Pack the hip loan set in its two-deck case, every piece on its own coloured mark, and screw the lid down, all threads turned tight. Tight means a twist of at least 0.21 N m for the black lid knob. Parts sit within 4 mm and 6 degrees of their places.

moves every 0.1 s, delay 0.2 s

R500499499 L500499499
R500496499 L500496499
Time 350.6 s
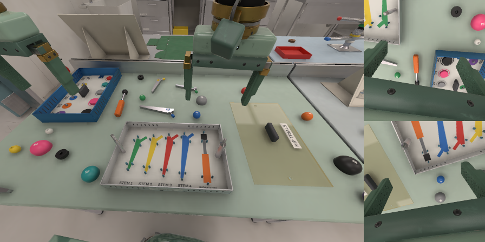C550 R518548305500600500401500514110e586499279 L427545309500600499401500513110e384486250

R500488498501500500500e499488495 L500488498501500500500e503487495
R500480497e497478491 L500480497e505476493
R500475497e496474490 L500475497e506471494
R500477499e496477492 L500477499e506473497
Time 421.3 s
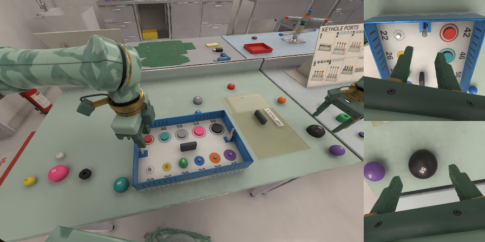C550 R640602333500600499479501598074e624535263 L463581304501600500506500600036e391534296

L441491517501500501500
L441492516
R500499500 L443493516
L452498514
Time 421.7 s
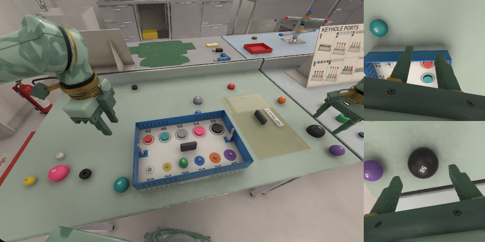C550 R640602333501600500479501598074e624535263 L438577311501600500506500600036e374535278

L466503510
L481504506
hold
L499500500
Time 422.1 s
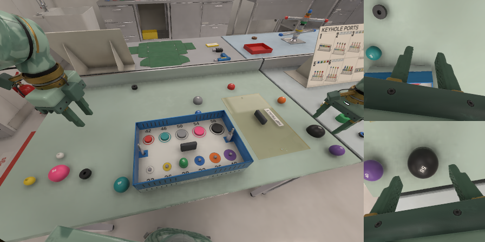C550 R640602333501600500479501598074e624535263 L423577315501600500506500600036e369537269

hold
R500502499
R498514498501501500500
R497526497501501501500
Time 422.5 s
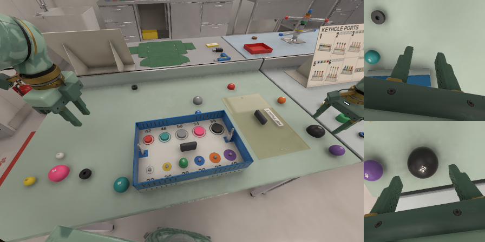C550 R640603333501600500479501598074e624535263 L423577316500600500506500600036e369537269

R499526498
R500518499
R499510499
R499505499
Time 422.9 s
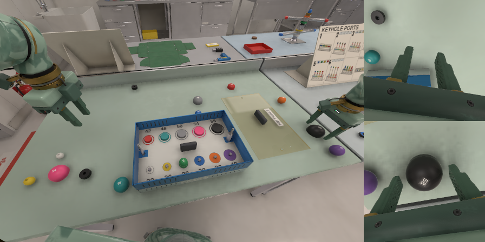C550 R639613332500600500480500598074e624540263 L423577315500600500506500600036e369537269

R500502500
hold
hold
hold
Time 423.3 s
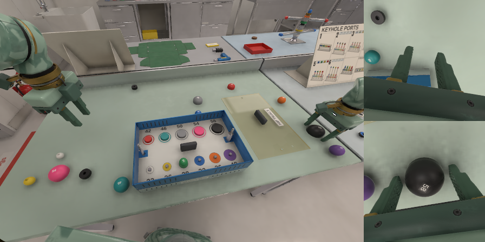C550 R639614332500600500480500598074e624541264 L423577316500600500506500600036e369537269

R500499499500501500460
R500499499500501500460
R500499499500500500460
R500499500500499500490
R493494500500501500490
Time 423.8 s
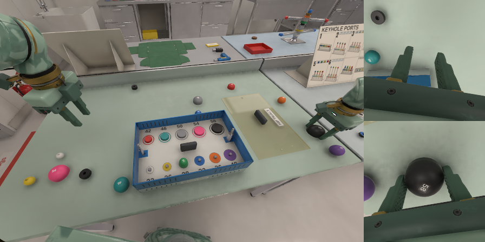C550 R639614332500600500481500598057e624541263 L423577316500600500506500600036e369537269

R481483499500503500490
R465476499500505500500
R450476499500507500500
R440478499500508500500
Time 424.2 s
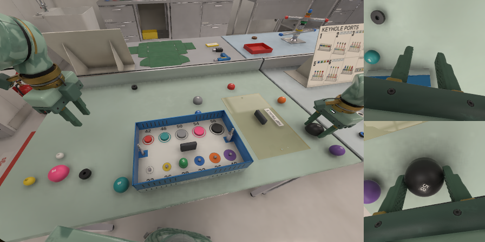C550 R631608332500600500484500599057e625537261 L423577316500600500506500600036e369537269

R438479498500508500500
R437480498500509501500
R436480499500509501500
R437480499500509501500
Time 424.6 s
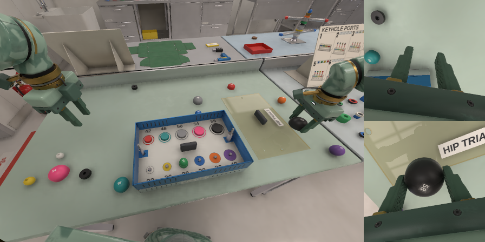C550 R605599331501600501497499600057e625532262 L423577316500600500506500600036e369537269

R436479499500509501500
R437480499500508501500
R437480499499508500500
R437481498499509500500
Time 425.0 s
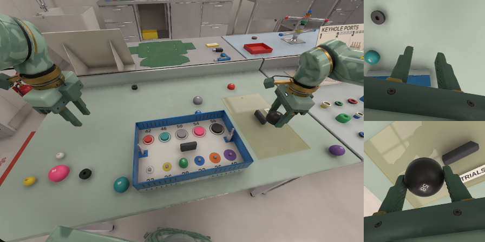C550 R575590330501600500511499599057e618528270 L423577316500600500506500600036e369537269

R437481498500509501500e469487525
R437486499501508501500e466490525
R436495499501508500500e463499526
R445508498500508500500e465508524
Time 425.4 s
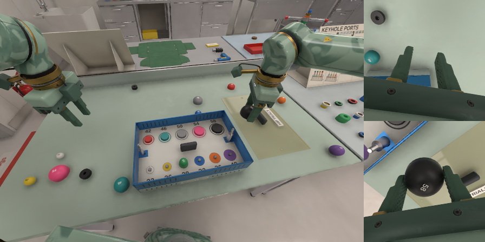C550 R547583329501600500524500597057e604523281 L423578316500600500506500600036e369537269

R463518499500505501500
R480518499500503501500
R493509500
hold
